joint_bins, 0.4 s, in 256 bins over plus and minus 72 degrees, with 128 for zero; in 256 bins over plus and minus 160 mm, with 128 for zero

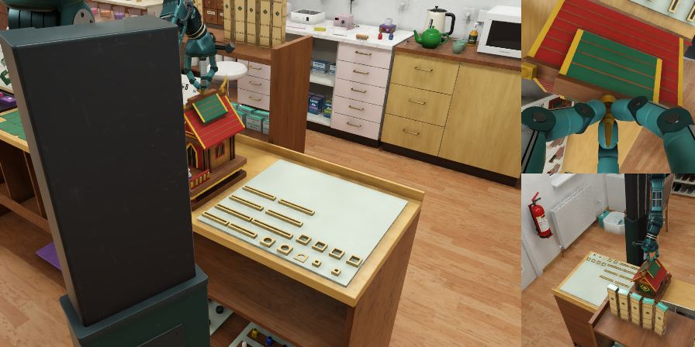R joints 49 53 73 -20 -91 -153, 435 -467 1183, 2 1 -100, -13 99 0, 7, tips 0 -12 151, 10 6 151, -10 6 151. Torso joints 833. Base. Camera -718 183 1627, 69 -53 -50, -60 -80 2

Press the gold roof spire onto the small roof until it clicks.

128 129 129 128 126 127 23 128 128 128 128 128 128 128 128 128 128 128 128 128
